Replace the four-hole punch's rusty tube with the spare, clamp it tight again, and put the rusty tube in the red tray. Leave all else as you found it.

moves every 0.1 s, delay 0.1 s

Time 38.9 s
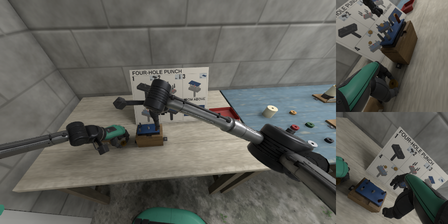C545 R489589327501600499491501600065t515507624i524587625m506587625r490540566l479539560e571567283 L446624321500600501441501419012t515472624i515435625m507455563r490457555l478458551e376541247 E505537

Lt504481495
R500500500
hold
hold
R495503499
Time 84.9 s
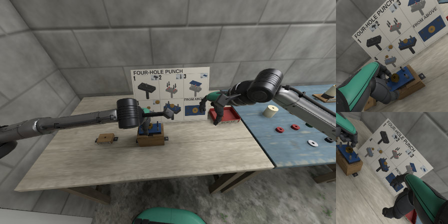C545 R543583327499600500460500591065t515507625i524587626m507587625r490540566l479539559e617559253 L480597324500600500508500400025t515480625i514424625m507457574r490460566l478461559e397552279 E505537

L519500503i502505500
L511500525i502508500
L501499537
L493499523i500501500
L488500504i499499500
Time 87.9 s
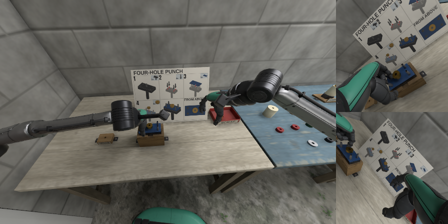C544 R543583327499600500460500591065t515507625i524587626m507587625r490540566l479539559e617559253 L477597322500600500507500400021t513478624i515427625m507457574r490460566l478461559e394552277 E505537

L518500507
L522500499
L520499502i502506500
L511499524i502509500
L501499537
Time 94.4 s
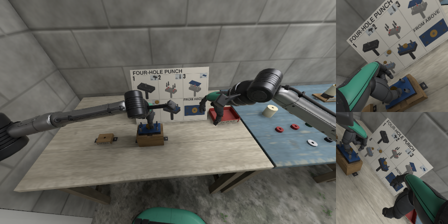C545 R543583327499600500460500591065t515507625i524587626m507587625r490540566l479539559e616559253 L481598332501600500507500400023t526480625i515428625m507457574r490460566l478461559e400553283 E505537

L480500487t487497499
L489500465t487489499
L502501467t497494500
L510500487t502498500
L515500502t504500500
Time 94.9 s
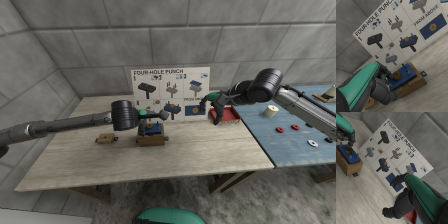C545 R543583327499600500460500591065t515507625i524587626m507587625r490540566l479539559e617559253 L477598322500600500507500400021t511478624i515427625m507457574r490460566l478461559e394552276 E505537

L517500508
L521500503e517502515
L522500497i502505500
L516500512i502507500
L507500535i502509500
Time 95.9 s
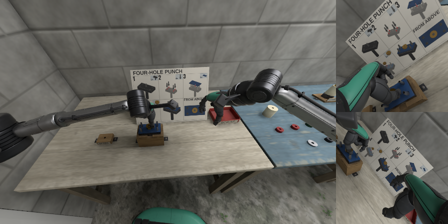C545 R543584327499600500460500591065t515507625i524587626m507587625r490540566l479539559e616559253 L482598333501600500507500400021t523478624i515428626m507457574r490460566l478461559e401554283 E505537

L477500502t489501501
L480501487e483493486
L489501465t487488499e485495486
L502500467t496494499
L511499487t501499500
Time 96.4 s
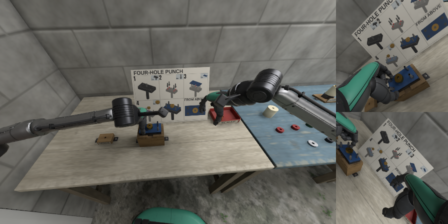C545 R543584327499600500460500591065t515507625i524587626m507587625r490540566l479539559e617559253 L476598323500600500507500400022t511479625i515427626m507457574r490460566l478461559e394552277 E505537

L516500502t504501500
L517500508
L520500503
L522500497i502506500
L516500512i502508499
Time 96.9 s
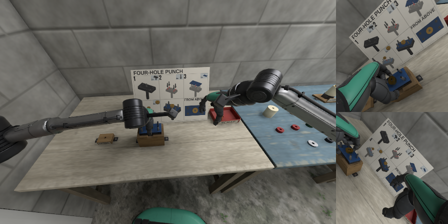C545 R543584327499600500460500591065t515507625i524587626m507587625r490540566l479539559e617559253 L483598324500600500508500400025t515479625i514421626m507457574r490460566l478461559e400554281 E505537

L507500535i501509499
L496499533i500501500e503495505
L490499512e493494497
L486500497i500498500
L482499492
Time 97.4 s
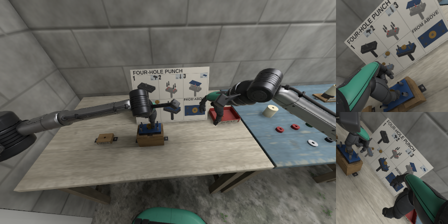C545 R543583327499600500460500591065t515507625i524587626m507587625r490540566l479539559e617559253 L484598333500600499507499400022t519480625i515428626m507457574r490460566l478461559e403553284 E505537

L479500496t494500500
L477501502t489499499
L481501488t488494499
L490500466t488488498
L503500467t497495499
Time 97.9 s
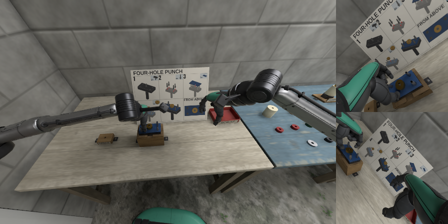C545 R543584327499600500460500591065t515507625i524587626m507587625r490540566l479539559e617559253 L475598328500600500507500400024t514481624i515427625m507457574r490460566l478461559e396552278 E505537

L511499487t502499500
L516500502t504501501e512501513
L518500507
L522500502
L525499495i502506500
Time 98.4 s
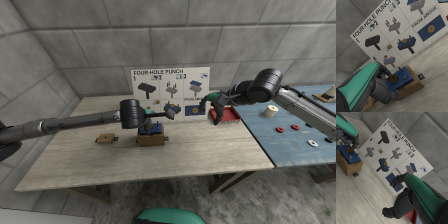C545 R543583327499600500460500591065t515507625i524587626m507587625r490540566l479539559e617559253 L481598324500600500508500400025t515479624i514421626m507457574r490460566l478461559e398553280 E505537

L518499493i501508500
Li501508500
Li500502500
L499500500i500499500
L500500502
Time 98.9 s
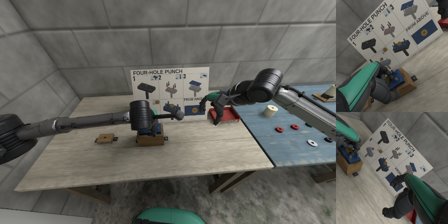C545 R543583327499600500460500591065t515507625i524587626m507587625r490540566l479539559e617559253 L487598322500600500507500400021t515479625i515429626m507457574r490460566l478461559e403555284 E505537

L499498519
L497496540i500499500
L493496534
L489498512
L486499496
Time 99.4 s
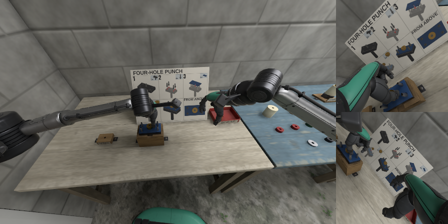C545 R543583327499600500460500591065t515507625i524587626m507587625r490540566l479539559e617559253 L485597334500600499507499400022t517479625i515427626m507457574r490460566l478461559e404554285 E505537

L483500491
L480501495t492503500e483493488
L477501500t488507501
L480501485t482508501
L485503462t478507501
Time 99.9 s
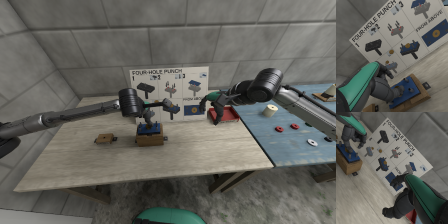C545 R543583327499600500460500591065t515507625i524587626m507587625r490540566l479539559e616559253 L477596332501600500508500400020t535477623i515427626m507457574r490460566l478461559e397551280 E505537

L495505464t476505500
L507501487t494500500
L516501502t502498500
L518501507t506497500
L521500503
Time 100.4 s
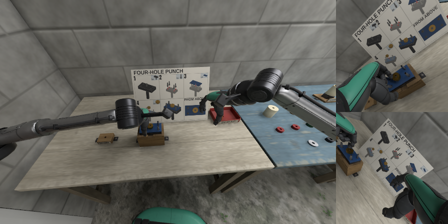C545 R543583327499600500460500591065t515507625i524587626m507587625r490540566l479539559e617559253 L478597323499600500509500400024t512481624i514427625m507457574r490460566l478461559e396553279 E505537

L524499497
L517499512i502507499e514500512
L506500535i501508499e511495510
L496500533i500502500
L490500512
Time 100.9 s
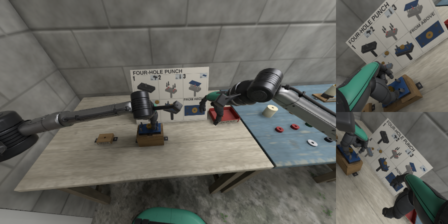C545 R543583327499600500460500591065t515507625i524587626m507587625r490540566l479539559e616559253 L485597333500600499507500400022t515479624i516428625m507457574r490460566l478461559e404554285 E505537

L486499497i499499500
L482499492
L479500496t493500500
L477501501
L480503486t486501501
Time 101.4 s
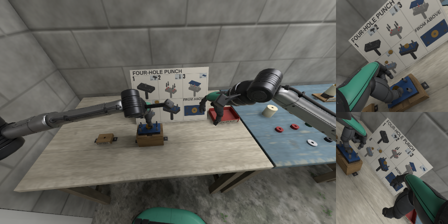C545 R543583327499600500460500591065t515507625i524587626m507587625r490540566l479539559e616559253 L479596333501600500507500400023t529480624i515428625m507457574r490460566l478461559e398552282 E505537

L487506463t483497500
L499506466t485497499
L509500487t497499500
L516499502t503500500
L518500507t505501500e515501515
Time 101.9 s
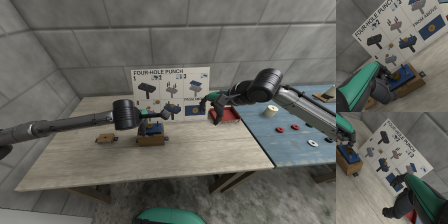C545 R543583327499600500460500591065t515507625i524587626m507587625r490540566l479539559e617559253 L477597323500600500508500400022t510479624i514427625m507457574r490460566l478461559e395553277 E505537

L521500502t503500500i501501500
L522500496i502504500
L516499512t501500500i503508500
L506499535i502508499
L496499533i500502500
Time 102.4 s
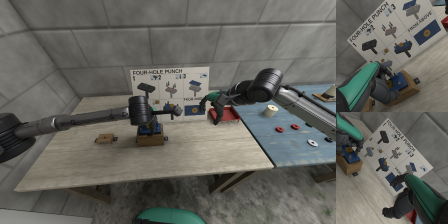C545 R543583327499600500460500591065t515507625i524587626m507587625r490540566l479539559e616559253 L485597328500600500507500400022t515479624i516427626m507457574r490460566l478461559e402554284 E505537

L490500512i499499500
L486500497
L482500492
L479501496t493500500
L477501501
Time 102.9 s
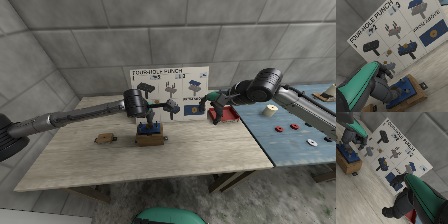C545 R543583327499600500460500591065t515507625i524587626m507587625r490540566l479539559e616559253 L481597332501600500507500400020t527477624i515427625m507457574r490460566l478461559e400553282 E505537

L480502485t482502501e483493486
L485504463
L496507465t482500500
L508501487t498499499
L516500502t503500500
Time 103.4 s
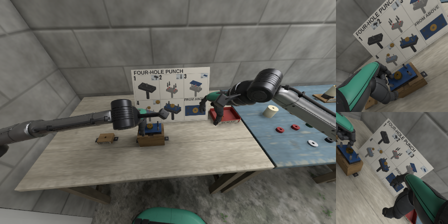C545 R543583327499600500460500591065t515507625i524587626m507587625r490540566l479539559e617559253 L477597322501600500508500400023t510480624i515427625m507457574r490460566l478461559e394552277 E505537

L518500507t505500500
L520500502
L521500497
L515500512i502508499
L506500535i501508499e511497510
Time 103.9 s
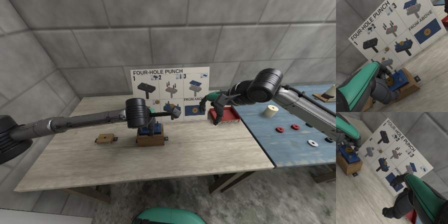C545 R543583327499600500460500591065t515507625i524587626m507587625r490540566l479539559e617559253 L485598324500600500507500400024t515479624i515424626m507457574r490460566l478461559e401555282 E505537

L497500532i500502500
L490499512i500499500
L486499497
L482500492t497499500i500499500
L479500496t493500500
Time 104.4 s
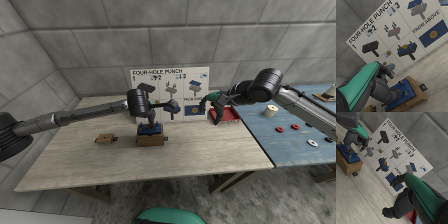C545 R543583327499600500460500591065t515507625i524587626m507587625r490540566l479539559e616559253 L482597333500600500507500400022t522479624i515428625m507457574r490460566l478461559e401553283 E505537

L477501501
L480501485t482502500
L484502462t476501500
L492502465t471503500
L506500486t493500499e504499504
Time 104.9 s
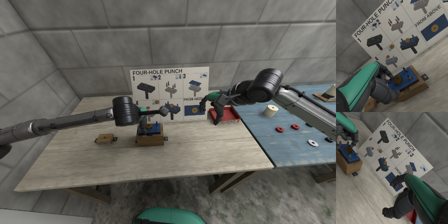C545 R543583327499600500460500591065t515507625i524587626m507587625r490540566l479539559e617559253 L475598323500600500508500400023t513480624i515427625m507457574r490460566l478461559e394552277 E505537

L515500502t504500500
L518500508
L521500503t505500501
L522499497i502504500
L515499511i502508500
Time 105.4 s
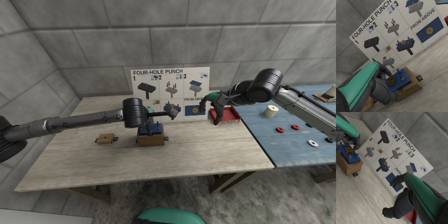C545 R543583327499600500460500591065t515507625i524587626m507587625r490540566l479539559e617559253 L483598324500600500508500400026t515480624i514422626m507457574r490460566l478461559e400554281 E505537

L506499535i501508500
L497500533i500502500
L490500513i500499500
L485500497
L482500492t497498500
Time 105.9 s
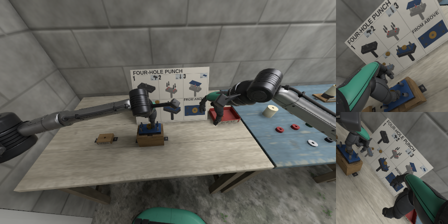C545 R543583327499600500460500591065t515507625i524587626m507587625r490540566l479539559e617559253 L484598333500600499507499400023t519481625i516428626m507457574r490460566l478461559e403554284 E505537

L480500496t493499500
L477500501t488501500i499500500e484492488
L480501485t483501500e483492486
L484502462t475500499
L492501465t471500499
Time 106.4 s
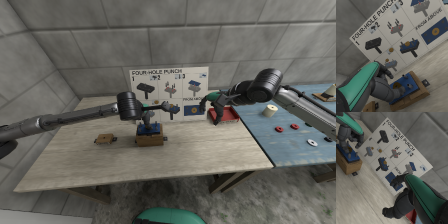C545 R543584327499600500460500591065t515507625i524587626m507587625r490540566l479539559e616559253 L476598328500600500508500400023t523480625i515427626m507457574r490460566l478461559e396552279 E505537

L506500486t494500499
L516500502t504500501
L519501508t507500501
L522500503
L525499494i502504499
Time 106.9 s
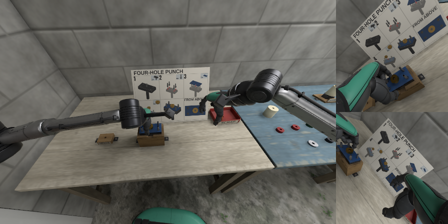C545 R543584327499600500460500591065t515507625i524587626m507587625r490540566l479539559e617559253 L481598324500600500508500400025t514479624i513423626m507457574r490460566l478461559e398554279 E505537

L517499492i502507499
L507500495i502507499
Li500501500
hold
hold
